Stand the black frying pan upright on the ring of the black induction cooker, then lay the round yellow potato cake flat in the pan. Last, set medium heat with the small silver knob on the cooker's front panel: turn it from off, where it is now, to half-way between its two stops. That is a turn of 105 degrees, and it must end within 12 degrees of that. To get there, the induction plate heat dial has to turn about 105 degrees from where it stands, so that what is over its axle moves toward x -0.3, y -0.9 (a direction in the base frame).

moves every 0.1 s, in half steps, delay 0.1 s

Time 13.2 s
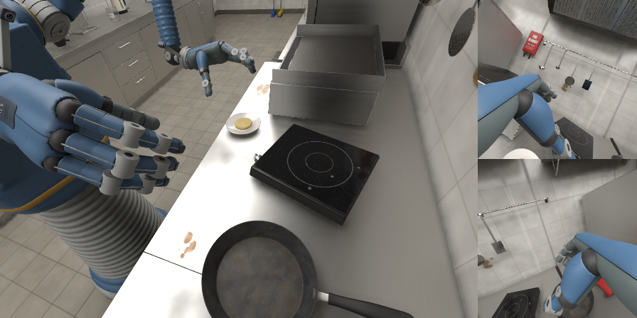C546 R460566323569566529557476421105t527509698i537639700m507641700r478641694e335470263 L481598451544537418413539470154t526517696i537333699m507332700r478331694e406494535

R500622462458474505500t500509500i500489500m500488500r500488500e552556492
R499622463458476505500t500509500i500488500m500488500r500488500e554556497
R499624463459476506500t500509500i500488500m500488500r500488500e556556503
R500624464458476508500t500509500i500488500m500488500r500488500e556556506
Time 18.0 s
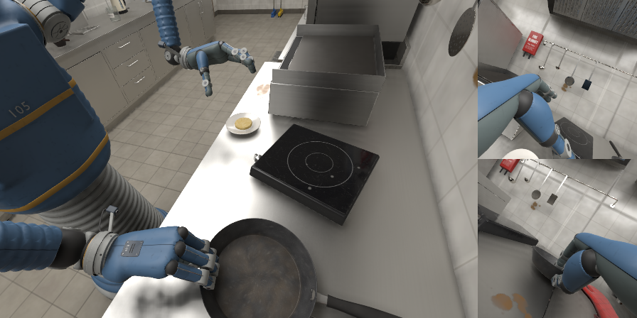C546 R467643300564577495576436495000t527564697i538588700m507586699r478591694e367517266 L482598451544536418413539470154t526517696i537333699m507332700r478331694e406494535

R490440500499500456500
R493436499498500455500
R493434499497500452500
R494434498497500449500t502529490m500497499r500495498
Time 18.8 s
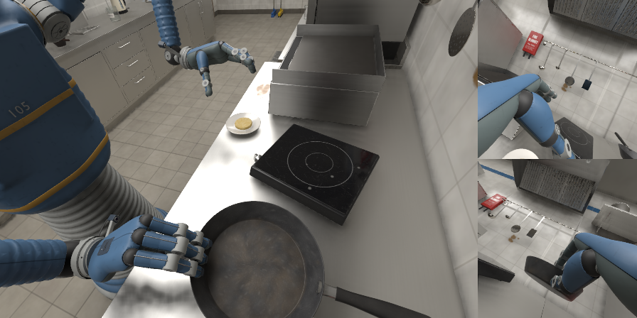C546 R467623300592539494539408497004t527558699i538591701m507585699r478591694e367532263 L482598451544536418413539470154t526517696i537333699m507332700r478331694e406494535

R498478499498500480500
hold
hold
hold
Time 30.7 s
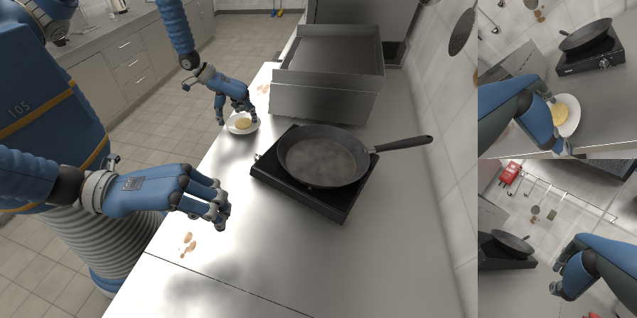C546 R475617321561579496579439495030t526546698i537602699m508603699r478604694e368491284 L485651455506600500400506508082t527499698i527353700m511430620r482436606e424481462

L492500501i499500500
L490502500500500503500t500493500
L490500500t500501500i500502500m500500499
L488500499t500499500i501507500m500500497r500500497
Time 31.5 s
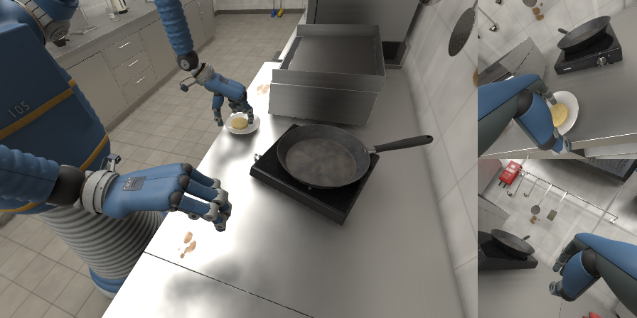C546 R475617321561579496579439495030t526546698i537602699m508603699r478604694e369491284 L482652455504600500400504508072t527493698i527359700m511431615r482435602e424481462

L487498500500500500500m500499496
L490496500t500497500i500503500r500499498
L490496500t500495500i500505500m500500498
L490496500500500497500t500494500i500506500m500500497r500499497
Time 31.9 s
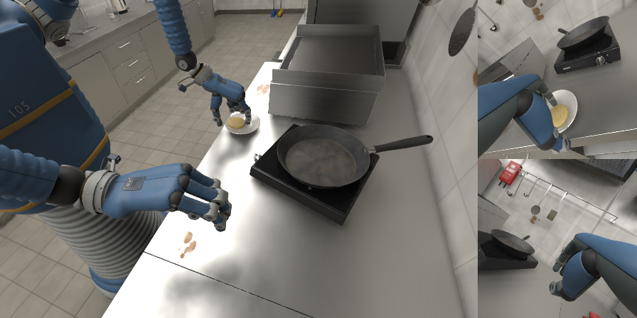C546 R475617321561579496579439495030t526546698i537602699m508603699r478604694e369491284 L480652456505600500400505508067t527489698i527364700m511430610r482434598e424481462

L487496500t500493500i500507500m500500497
L487496500t500493500i500507500m500499496r500499497
L487496500t500491499i500509499r499499497
L487496500i500507499m500499497r499499497
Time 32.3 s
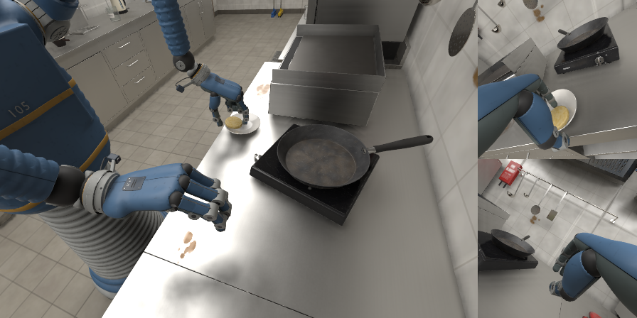C546 R475617321561579496579439495030t526546698i537602699m508603699r478604694e369491284 L479652456506600499400506508056t527482698i527371700m511429607r482433595e424481462

L487498500501500498500t500489499i501511499m500500497r500499497
Lm500499497r500499497
L493496499500500497500t501491499i501509499r500499498
L496496499t501492499i501508499
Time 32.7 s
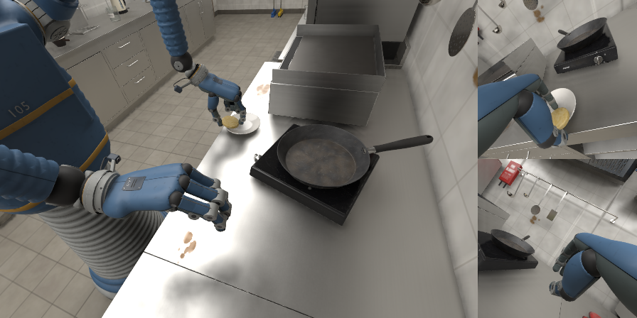C546 R475617321561579496579439495030t526546698i537602699m508603699r478604694e369491284 L477652456507600500401507508041t527471697i527382699m511428602r481432591e424481462

Lt501489499i501512499m500500499
L496496499t500489499i501513499
L494496498t499490499i500510499
L493496499500500497500t500491499i501509499
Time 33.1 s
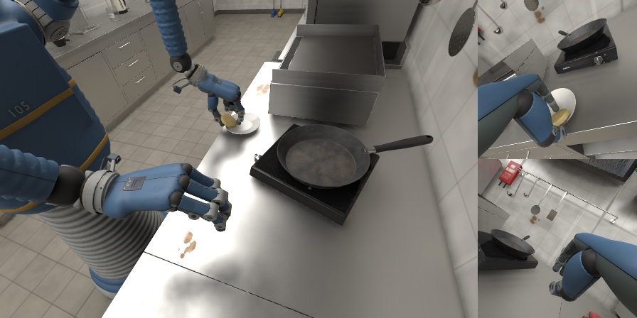C546 R475617321561579496579439495030t526546698i537602699m508603699r478604694e369491284 L477652456507600499401507508026t528461696i528391699m511428601r481431590e424481462

Li501509499
Lt500493500i501509499
Lt500493500i501508499
Lt500495500i500503500
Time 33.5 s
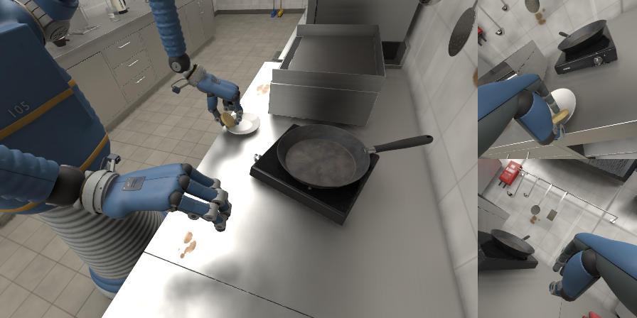C546 R475617321561579496579439495030t526546698i537602699m508603699r478604694e369491284 L477652456509600499401509508019t527457697i529398698m511428601r481431590e425482462

Lt500497500i500501501
L498498499t500499500i500500501
L498494499i500501500
L496490499500500497500i500503499
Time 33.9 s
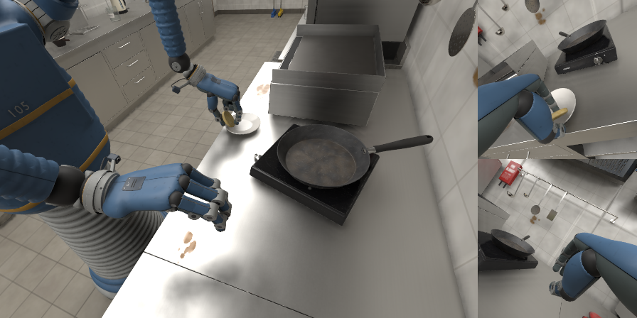C546 R475617321561579496579439495030t526546698i537602699m508603699r478604694e369491284 L476652456509600499401509508018t527457697i528397699m511428601r481431590e425481462

L496488499501500496500
L496488499499500494500t500500501i500497501m500502518r501504516
L496486499499500494500t500496500i500501500m500502516r501504514
L496488499499500494500t500492499i500505499m500501508r500502507
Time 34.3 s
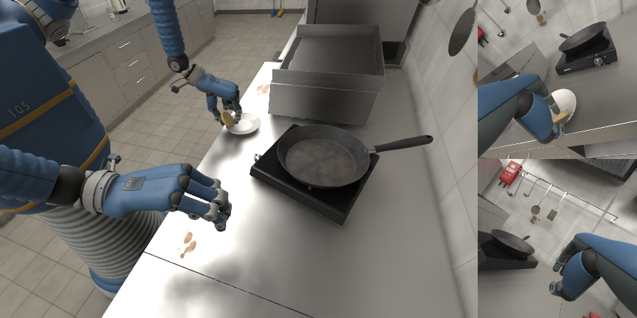C546 R475617321561579496579439495030t526546698i537602699m508603699r478604694e369491284 L476651456511599499401511508017t527457697i529398699m511429605r481433594e424481462

L497488500501500493500t501486497i502513497m500500495r500500495
L497490500501500493500t500490498i501510498m500500495r500500495
L498490499501500493500t500495499i501505499m500500495r500499495
L497492498499500494500t500498500i500503500m500500496r500499496
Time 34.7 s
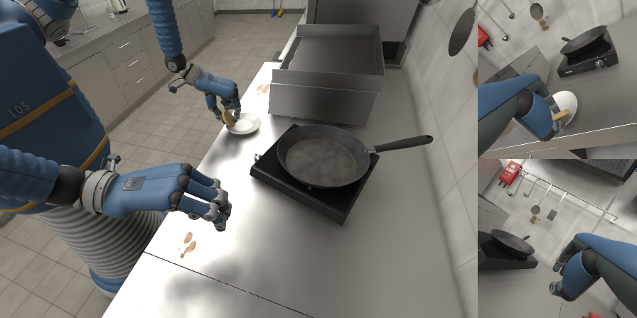C546 R475617321561579496579439495030t526546698i537602699m508603699r478604694e369491284 L476649456515599499401515508002t527446696i530406698m511431610r482435598e424481462

L497492498499500492500t500496499i500504499m500499496
L496490499499500492500t500494499i500505499m500499496r500499497
L496490499500502490500t501493499i501506499r500498497
L496490499499502489500t501493499i501506499m500499497
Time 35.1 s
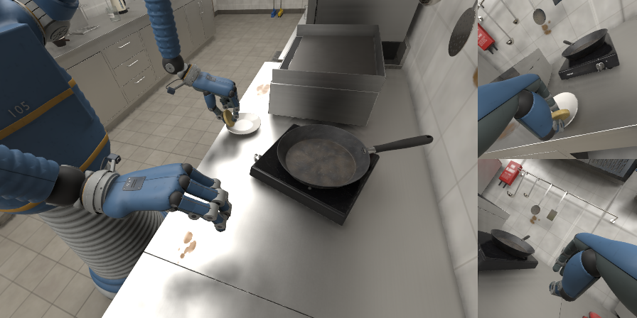C546 R475617321561579496579439495030t526546698i537602699m508603699r478604694e369491284 L477648456520598499402520507000t527445696i530408698m511429606r482434594e425482462

L496492499498500483500t501492498i501508498m500499497r499498498
L494494501499500479500t501492498i501509498r499499498
L493498499497500475500t501492498
L493498499497500472500m500500499
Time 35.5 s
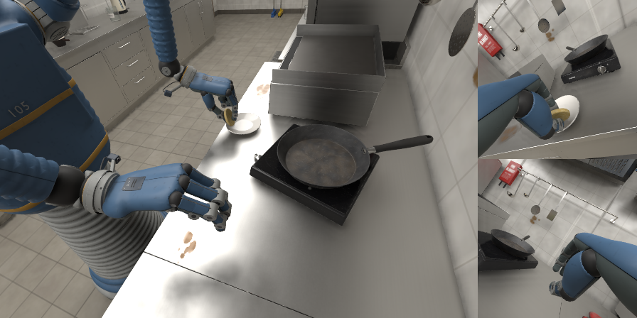C546 R475617321561579496579439495030t526546698i537602699m508603699r478604694e369491284 L477646456531595498405531508000t527442696i530409698m511428602r481431591e428489462

L493500499496500469500t501491498i501510497
L491500498497500465500
L490502500497500462500
L490502500498500460500t501491498i501511497
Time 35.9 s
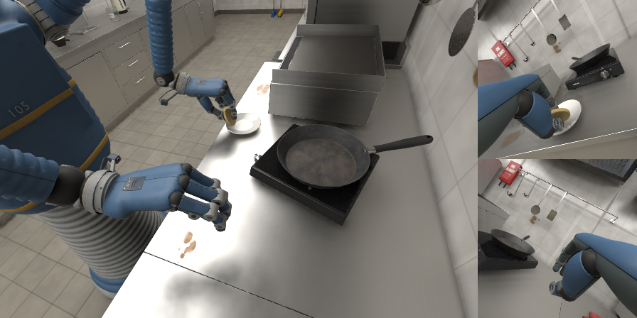C546 R475617321561579496579439495030t526546698i537602699m508603699r478604694e369491284 L477646456547588496412547507000t527441696i530410699m511428601r481431590e433499462

L493498499497500472500i502511497
L496494499
L497484498t502490497i502511496
L497476498
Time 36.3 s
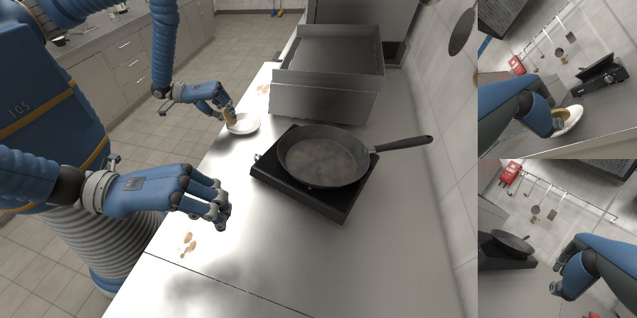C546 R475617321561579496579439495030t526546698i537602699m508603699r478604694e369491284 L477645456562578495422562506000t527441697i530410699m511428601r481431590e437514462

L497468498
L498466499
L497476500
hold
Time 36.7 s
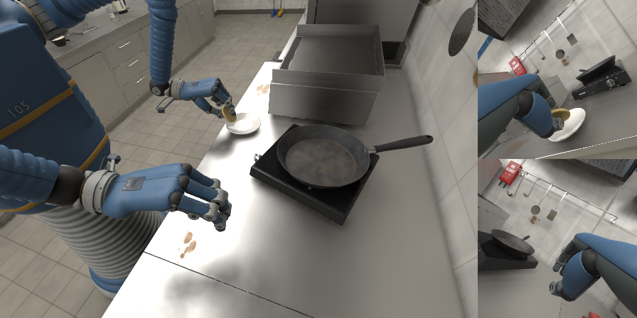C546 R475617321561579496579439495030t526546698i537602699m508603699r478604694e369491284 L477640456562578495422562506000t527441696i530411699m511428601r481431590e436508463

hold
L498496499501500498500
hold
hold
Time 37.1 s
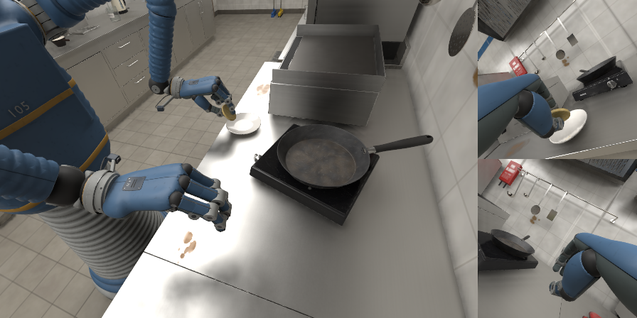C546 R475617321561579496579439495030t526546698i537602699m508603699r478604694e369491284 L477640456562578495422562506000t527441696i530411699m511428601r481431590e436508462

L503492492
L511486486498502499500
L526476470
L539468457500504497500
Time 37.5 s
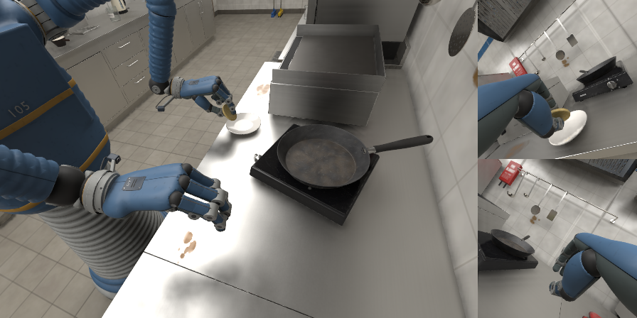C546 R475617321561579496579439495030t526546698i537602699m508603699r478604694e369491284 L479639454562578494422563506000t527441696i530411699m511428601r481431590e435506462

L554456441500506497500
L563450433500506497500
L571444426500506497500
L573444427501506496500
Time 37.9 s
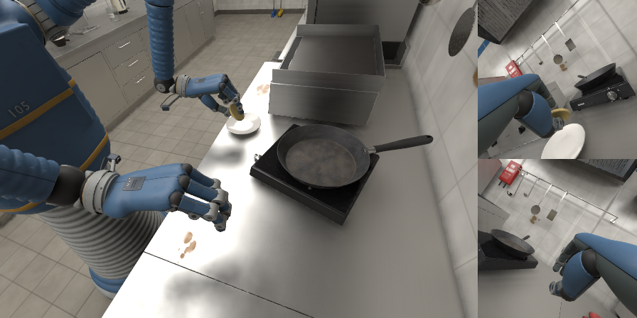C546 R475617321561579496579439495030t526546698i537602699m508603699r478604694e369491284 L489632444563577492423564509000t528441696i530411699m511428601r481431590e432497457

L572444425501508496500
L573444427498508496500
L573444427498508496500
L573446427499506494500
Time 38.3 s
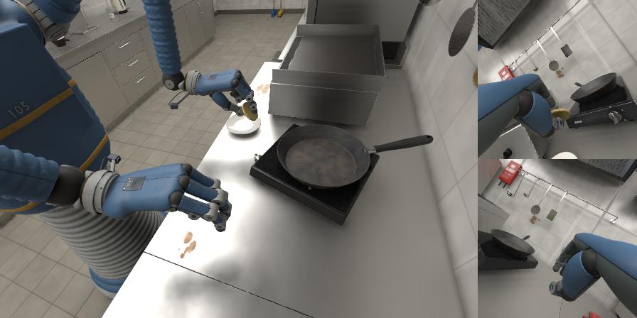C546 R475617321561579496579439495030t526546698i537602699m508603699r478604694e369491284 L504623430564576489425565512000t528441696i530411699m511428601r481431590e427488452

L572454425499508494500t503491498
L575460421498510493500
L576472423498512493500
L578482421499514492500
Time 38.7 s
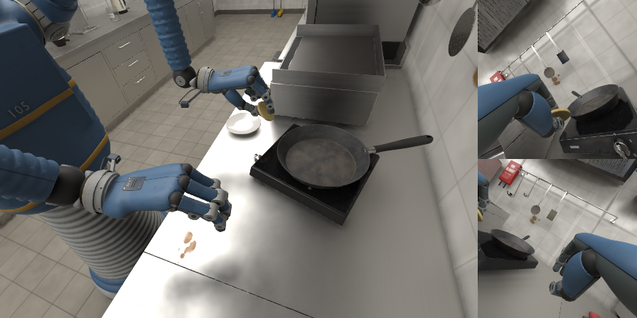C546 R475617321561579496579439495030t526546698i537602699m508603699r478604694e369491284 L518615416566574485427567515000t528441697i530411699m511428601r481431590e425486447

L578492421497514490500
L579494420497514490500
L576500423497514490500
L575502424497514490500
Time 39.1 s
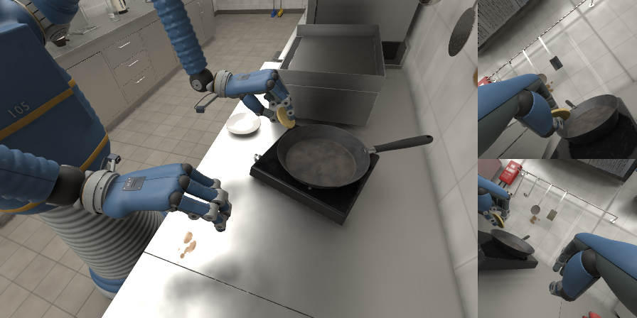C546 R475617321561579496579439495030t526546698i537602699m508603699r478604694e369491284 L532614403567572480431570520000t528441697i530411699m511428601r481431590e427491444

L567512431498512493500
L564520436498508493500
L555532444
L549540447498502496500
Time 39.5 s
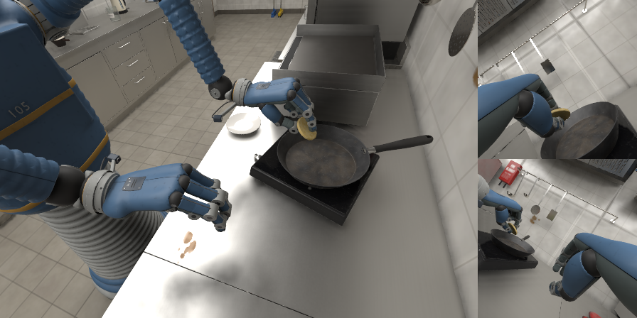C546 R475617321561579496579439495030t526546698i537602699m508603699r478604694e369491284 L546617389567569474435572525000t528441697i530411699m511428601r481431590e430501440

L543544455
L537544460
L526542470
L517540478
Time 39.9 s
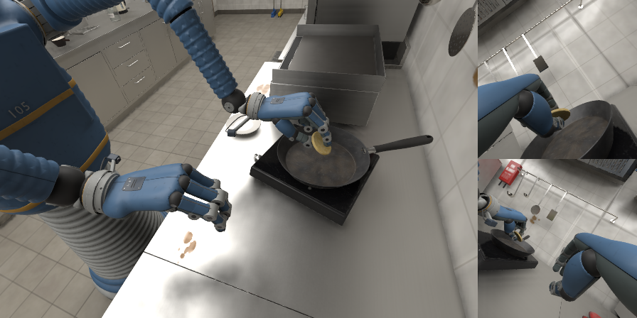C546 R475617321561579496579439495030t526546698i537602699m508603699r478604694e369491284 L556626379568569473436573526000t528441697i530411699m511428601r481431590e433517435

L509532489
L501526496
L497518500
L496512502502500501500
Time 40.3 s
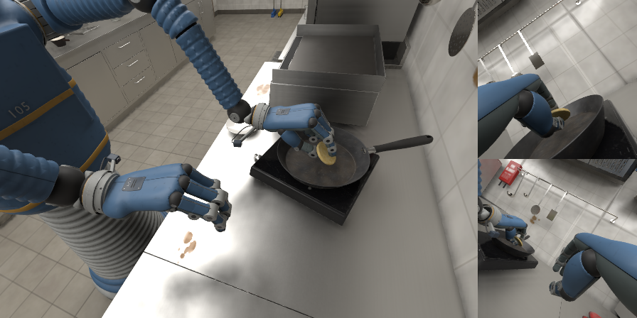C546 R475617321561579496579439495030t526546698i537602699m508603699r478604694e368491284 L558631377568568473437573525000t528441697i530411699m511428601r481431590e434523434

L497506500506500512500
L498504499510500526500t502493498i501509497
L497494500513500536500t500498499i500503499
L493486502516500541500t500501500i500499500
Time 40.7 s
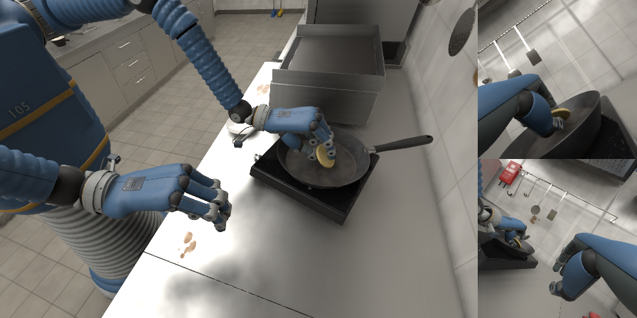C546 R475617321561579496579439495030t526546698i537602699m508603699r478604694e368491284 L558635377561575476430566528000t528441697i530411699m511428601r481431590e433519434

L490482503516500538500t500502500i500498500
L488482503516500535500t501500500i501500500
L488486503512500530500t500501500i500499500
L488488503510498523500t500503500i499496500
